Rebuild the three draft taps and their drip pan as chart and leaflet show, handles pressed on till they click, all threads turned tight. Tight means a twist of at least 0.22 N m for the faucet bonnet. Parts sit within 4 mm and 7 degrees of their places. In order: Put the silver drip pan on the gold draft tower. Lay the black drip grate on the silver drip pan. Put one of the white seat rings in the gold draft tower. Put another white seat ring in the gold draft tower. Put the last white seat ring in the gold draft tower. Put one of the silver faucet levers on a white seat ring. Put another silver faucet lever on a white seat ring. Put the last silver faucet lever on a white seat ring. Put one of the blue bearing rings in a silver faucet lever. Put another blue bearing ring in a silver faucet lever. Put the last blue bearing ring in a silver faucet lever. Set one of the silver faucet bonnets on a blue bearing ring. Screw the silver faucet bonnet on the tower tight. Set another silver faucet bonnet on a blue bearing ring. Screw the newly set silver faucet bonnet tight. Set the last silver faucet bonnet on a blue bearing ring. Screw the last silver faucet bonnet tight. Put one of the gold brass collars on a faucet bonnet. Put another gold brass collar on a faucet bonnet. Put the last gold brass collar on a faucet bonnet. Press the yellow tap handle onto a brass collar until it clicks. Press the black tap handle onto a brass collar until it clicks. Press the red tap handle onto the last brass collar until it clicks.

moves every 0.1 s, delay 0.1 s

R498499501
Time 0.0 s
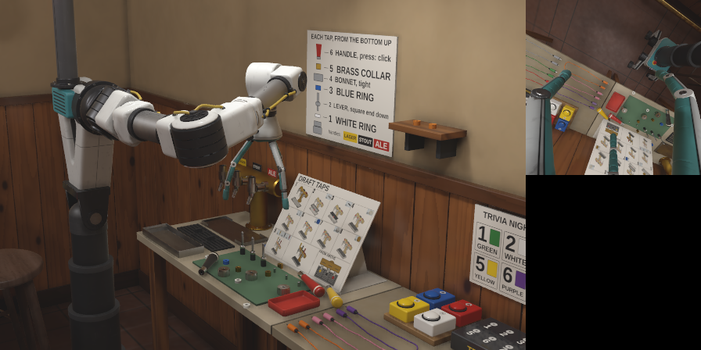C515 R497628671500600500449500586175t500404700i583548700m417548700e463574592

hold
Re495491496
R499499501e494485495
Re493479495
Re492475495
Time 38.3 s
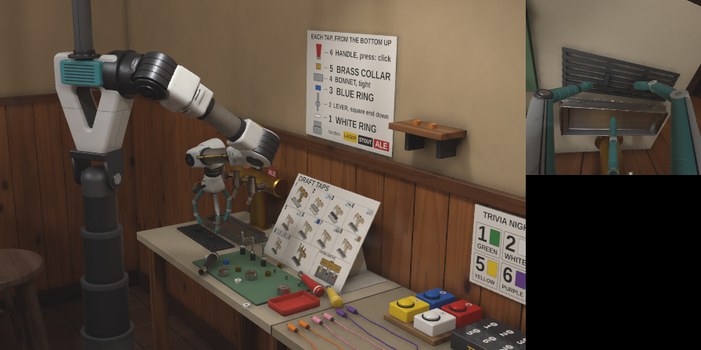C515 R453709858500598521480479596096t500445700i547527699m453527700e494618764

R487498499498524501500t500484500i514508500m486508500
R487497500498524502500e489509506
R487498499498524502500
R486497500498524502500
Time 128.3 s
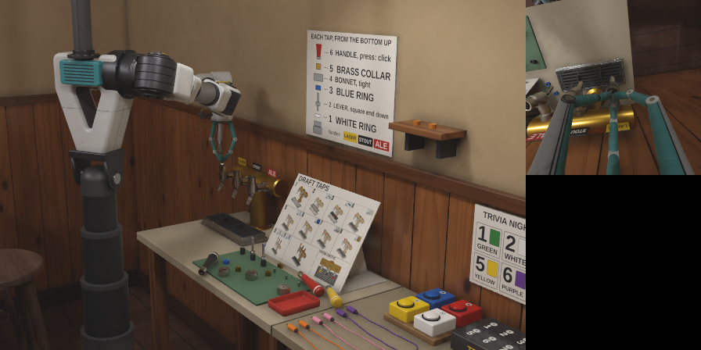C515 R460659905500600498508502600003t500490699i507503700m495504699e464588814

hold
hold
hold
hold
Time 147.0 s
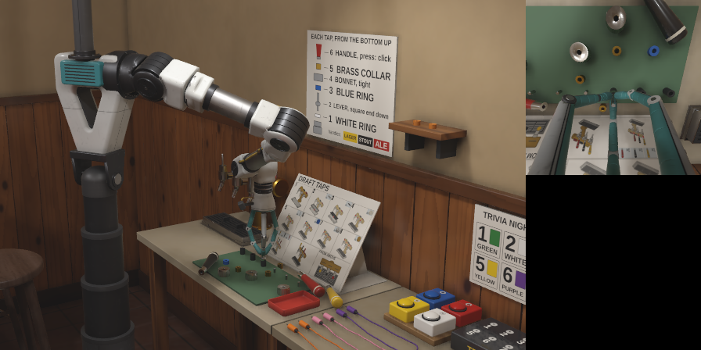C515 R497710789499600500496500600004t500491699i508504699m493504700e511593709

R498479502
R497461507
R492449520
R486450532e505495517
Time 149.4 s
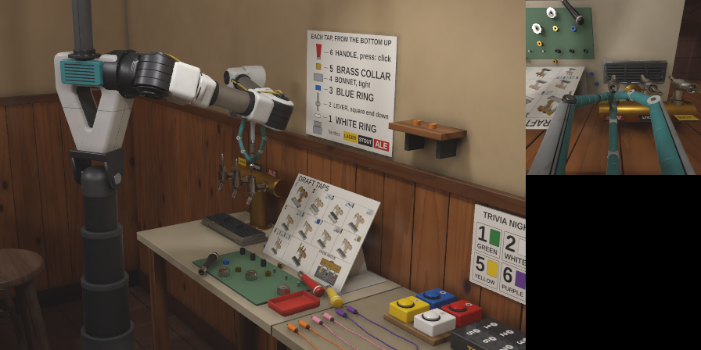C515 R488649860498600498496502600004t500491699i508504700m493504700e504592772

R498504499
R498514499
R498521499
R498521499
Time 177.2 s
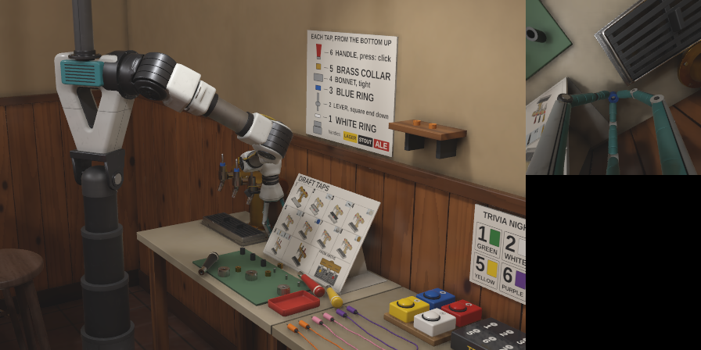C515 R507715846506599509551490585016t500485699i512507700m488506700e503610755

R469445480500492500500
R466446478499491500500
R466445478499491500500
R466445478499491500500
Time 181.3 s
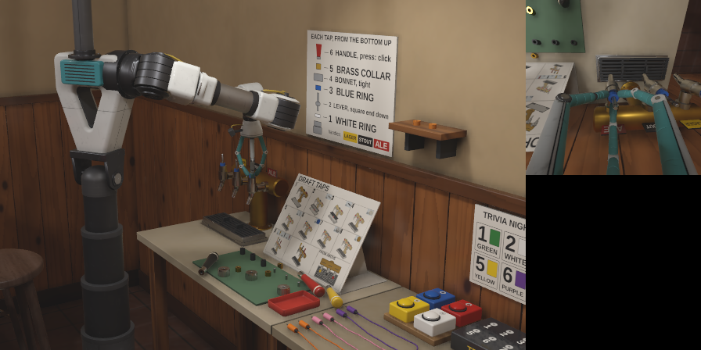C515 R488663860501599510496490599019t500483699i514508700m487507700e509590763

Ri503502500m496502500
Rt500498500i503502500m497502500
hold
hold
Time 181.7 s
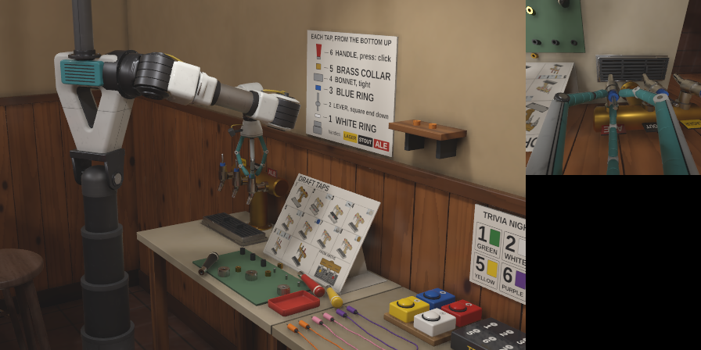C515 R488663860501599510496490599027t500480699i518510699m483510700e509590763

R499489500
R499472500
R497459493500499500500t500494500i505503500m495503500e507482497
R494458481499497500500t500488500i510506500m490506500e511479486
R490473467499495500500
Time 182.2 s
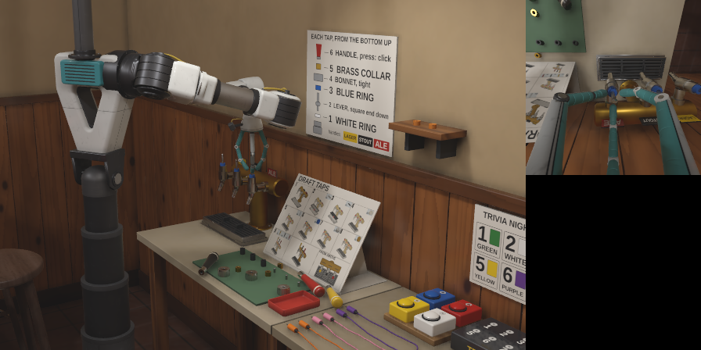C515 R488656860501599511496489599030t500479699i519511699m482510700e510588763

R487497454498492500500m494504500
R486517447498491500500
R485530445498490500500
R485535445498490500500
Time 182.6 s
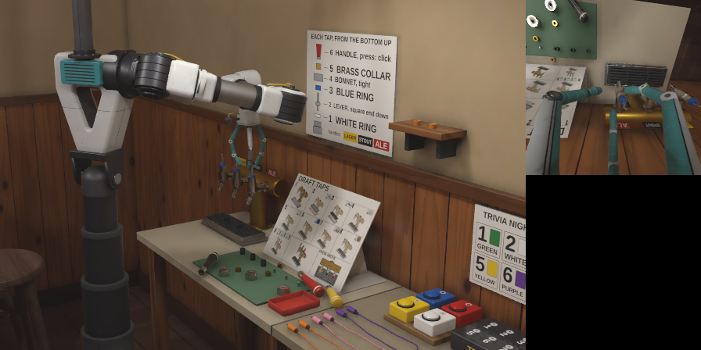C515 R485652846500600509488491599051t500468699i528516700m472516700e514585753

R485537446498489500500
R485537446497489500500
R485537447497489500500
R485537447498490499500
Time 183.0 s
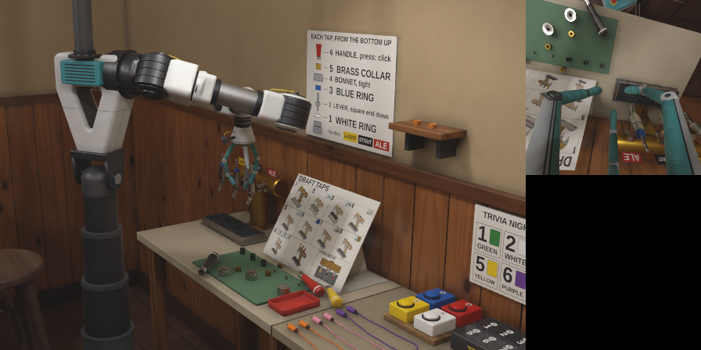C515 R480665828500600507475493597051t500468699i528516700m472516700e515587738

R485537447498490499500
R485537446498490500500
R485537447498489500500e499495465
R485538447498489500500
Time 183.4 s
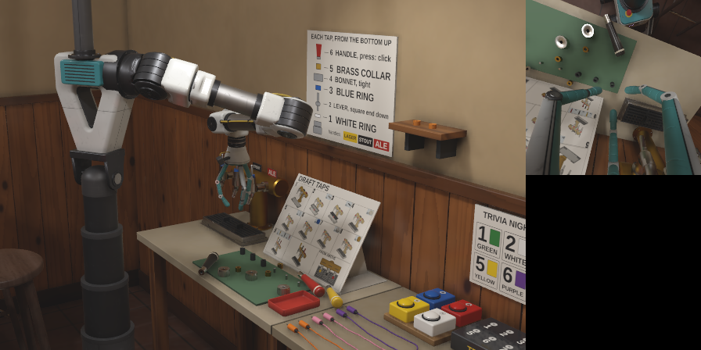C515 R476678809500600505464496593051t500468699i528516700m472516700e515588725

R485537447498490500500
R486537446498490500500
R485537446498490499500
R485537446498490499500
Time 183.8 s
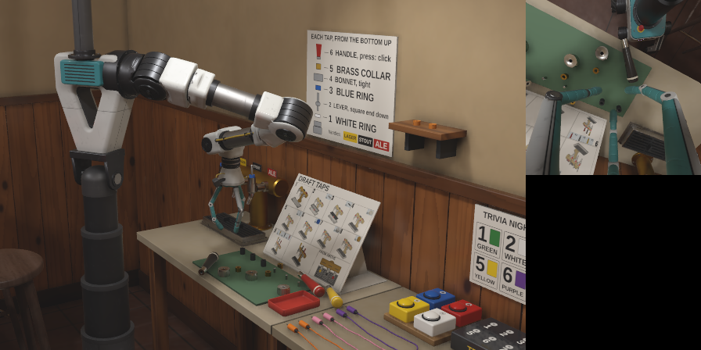C515 R471692791499600502452498588051t500468699i528516700m472516700e514588715

R485538447498489499500
R488531456499491500500
R492518473
R496506488
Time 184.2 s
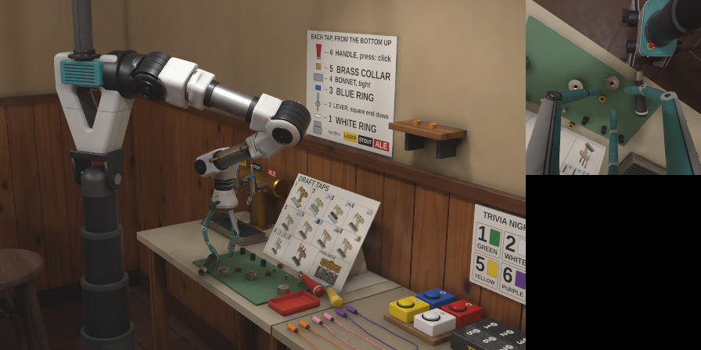C515 R466705773500600500442500581051t500468699i528516700m472516700e512589708

hold
hold
hold
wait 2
R499499501
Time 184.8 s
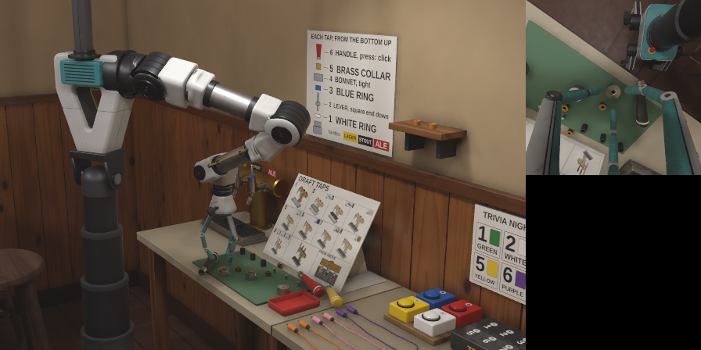C515 R466706770500600500441500580051t500468699i528516700m472516700e511588706

hold
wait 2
R499517500
R500533500
R499537500
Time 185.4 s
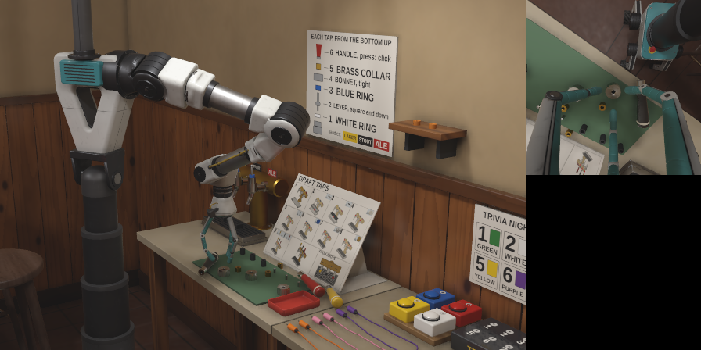C515 R466709770500600500441500581051t500468699i528516700m472516700e511589707

R499529500
R498516499
hold
hold
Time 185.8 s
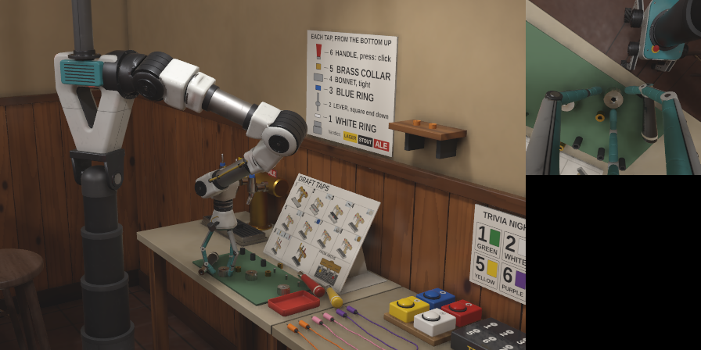C515 R466719771500600500441500580051t500468699i528516700m472516700e510595709

Rt500502500i498499500m503498500
Rt500504500i496497500m505497500
hold
Rt500504500i496498500m505497500
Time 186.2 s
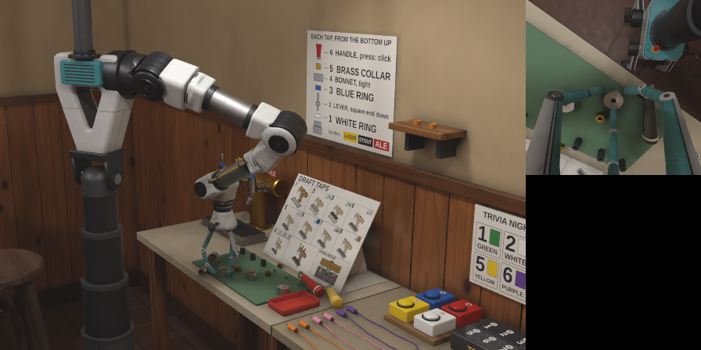C515 R466719770500600500441500580045t500471699i525514699m475514700e510596709

R499499500t500504500i496498500m505497500
Rt500504500i496498500m505497500
Rt500504501i496498500m501500500
Rt500504501i499500500
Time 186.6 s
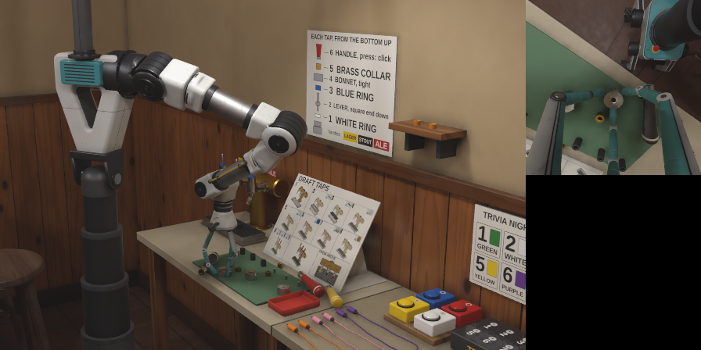C515 R466719771500600500441500580036t500476699i522512700m479512700e510596709

Rt500501500i496498499m505497499
Rt500505497i491495497m511493496
Rt500504498m510494497
Rt500505498
Ri492496498m508497498
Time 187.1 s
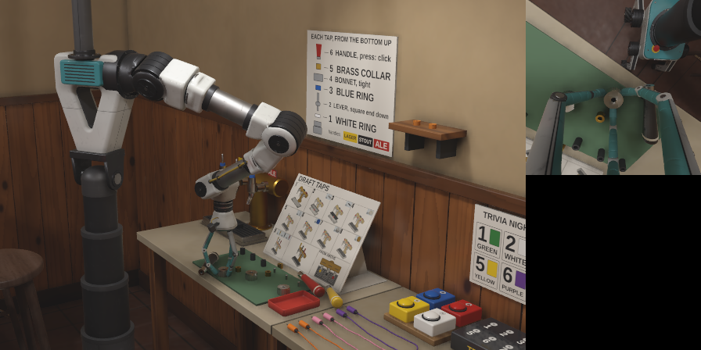C515 R466719771500600500441500580034t500476699i521512699m481511699e510596709

hold
Rm508496498
Ri491496498
Rt500506499
R498489503500499500500m509495498
R498471508500497500500i491495497
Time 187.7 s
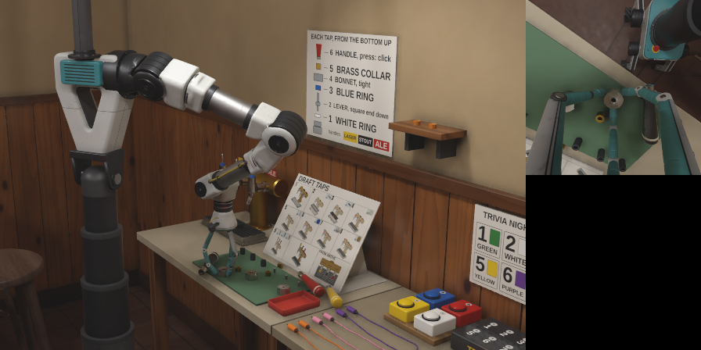C515 R466719771500600500441500580034t500476699i521512699m481511699e510596709

R498458520500492500500m510495497
R498454535500487500500i490494497e508487516
R497457548500482500500t500506498
R496459554499480500500t500507498i489494497m511495497
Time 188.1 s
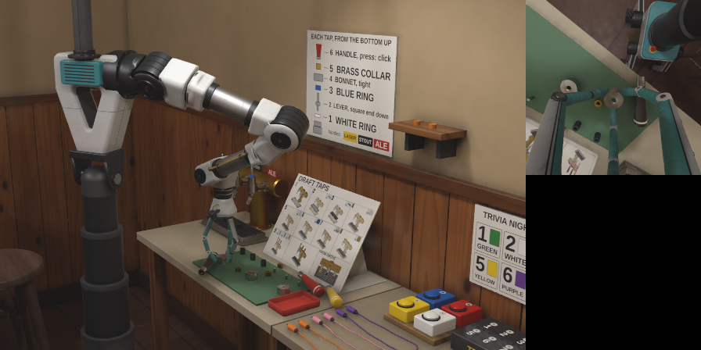C515 R466708776499600500435500576033t500476699i521512699m481511700e511592711

R496459555499479499500
R495459555500479499500
R495459555500479500500m510494497
R496459555500479500500
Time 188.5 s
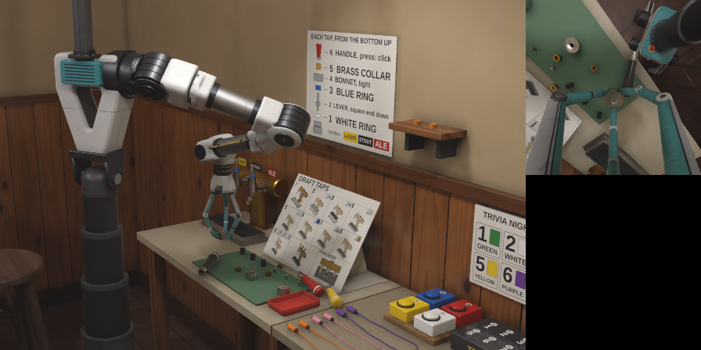C515 R465694795500600500418500558033t500477699i521512699m481511700e513593724

R496459556500479500500
R496459555500479500500
R495459555500479500500
R496459555500479500500
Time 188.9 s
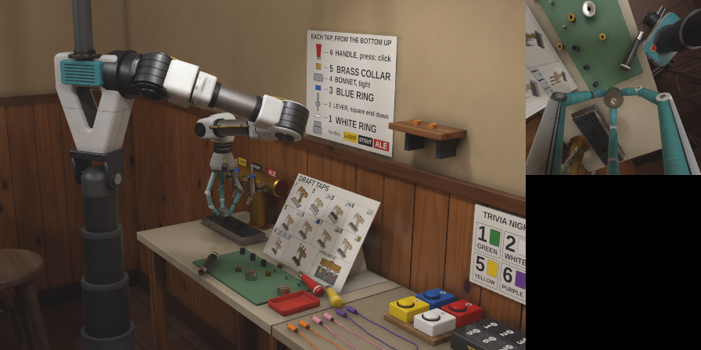C515 R464681814500600500406500535033t500477699i521512699m481511700e513592740

R496460555500479500500e495485547
R496459555500479499500e494482547
R495459555501479499500
R495459555501479500500
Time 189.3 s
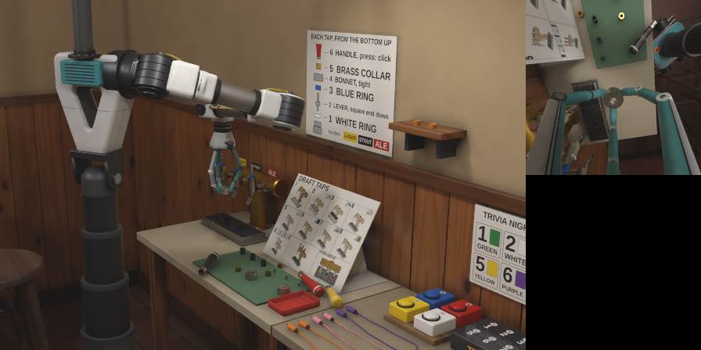C515 R463668834500600499401500511033t500477699i521512699m481511700e512588757

R496459555501479500500
R496460555500479500500
R496462556500479500500
R495466559500479500500
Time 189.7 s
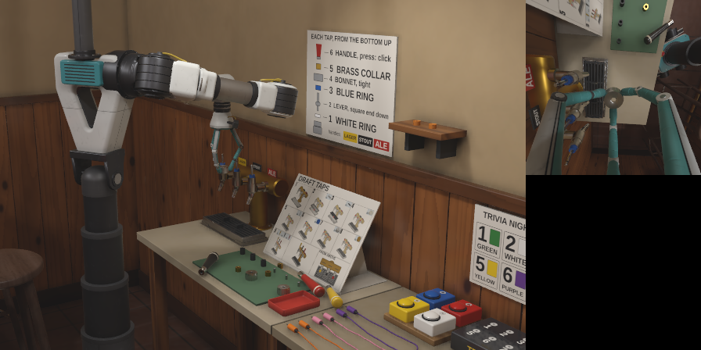C515 R463654853500600500401500485033t500477699i521512699m481511700e507582773

R495473562501478499500
R495482564501478499500
R495492565501478499500
R495501565501478500500
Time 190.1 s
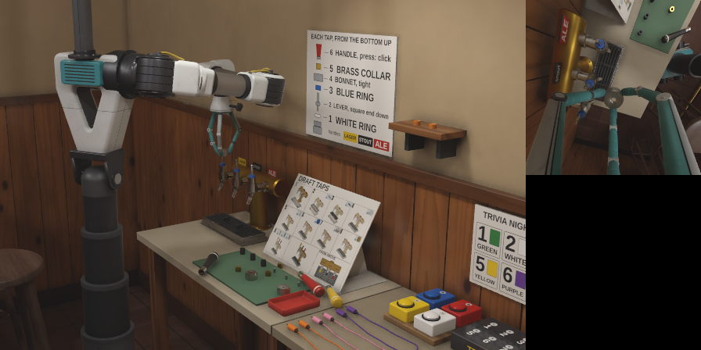C515 R462645874500600499408499461033t500477699i521512699m481511700e498576790

R495508565501478500500e450493549
R496512566501479499500
R496510554502471499500
R497506532502456499500
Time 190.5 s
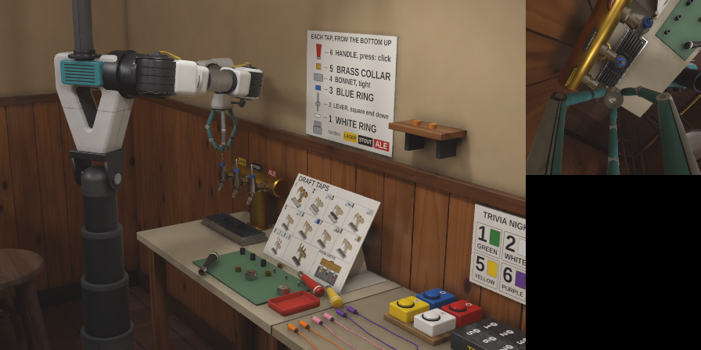C515 R460646897499600498421498438033t500477699i521512699m481511700e480574808

R499502512502442499500
R501499501502434500500
R500499499502444500500e501495501
R499499499501465500500
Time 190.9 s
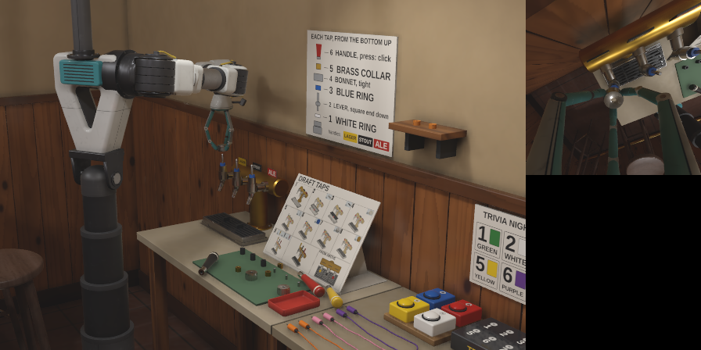C515 R460648905500600499470499404033t500477699i521512699m481511700e472573814

hold
hold
hold
hold
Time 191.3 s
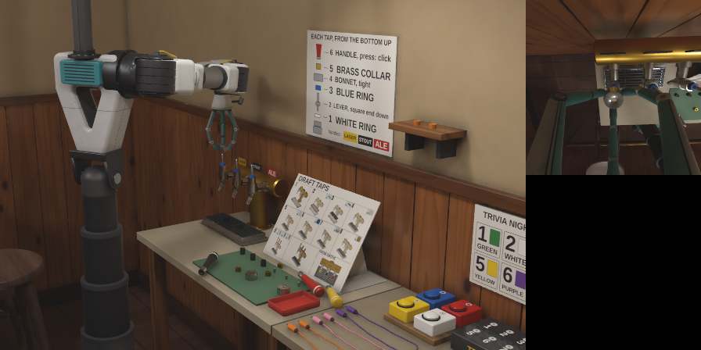C515 R460648906500600500501500400033t500477699i521512699m481511700e472572814

hold
Rm511496497
R498499498
hold
R498498498
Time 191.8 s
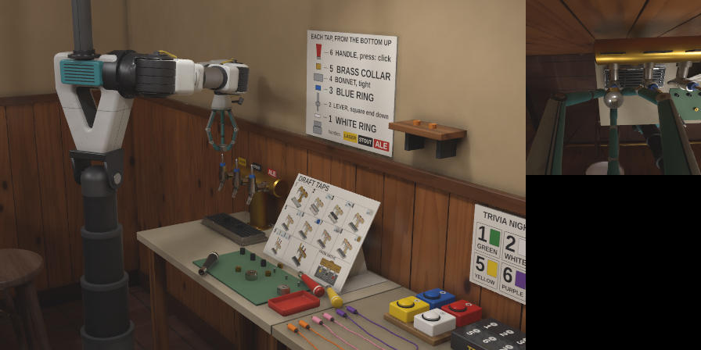C515 R460648905500600500501500400033t500477699i521511699m481511700e472572814

hold
Rm510494497
hold
hold
R498512498
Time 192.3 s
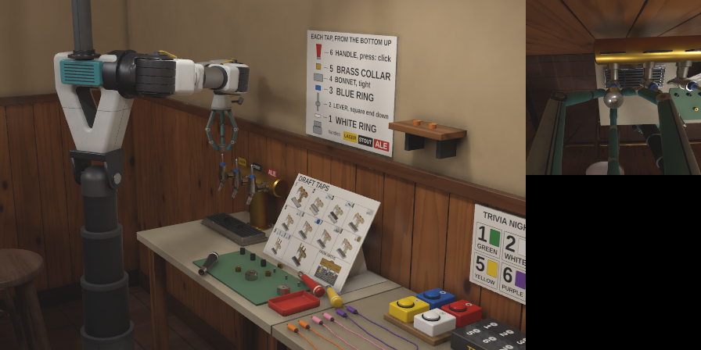C515 R460648905500600500501500400033t500477699i521511699m481511700e473572813

R498525498
R498535498
R498535499
R498529499
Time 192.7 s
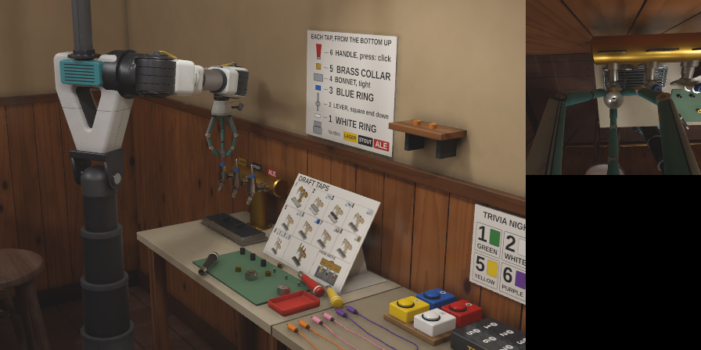C515 R460655905500600500501500400033t500477699i521512699m481511700e472575813

R498521498
R498512499
hold
R499500499
